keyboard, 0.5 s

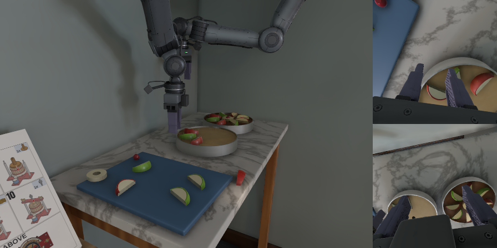R -21 121 1100, 0 100 0, 50 0 87, 94. L -39 259 817, 0 100 0, 22 0 98, 40. Base. Camera 351, 0 29 96, 100 0 0

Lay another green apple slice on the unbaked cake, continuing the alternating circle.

L> a50 f16 s95 q34
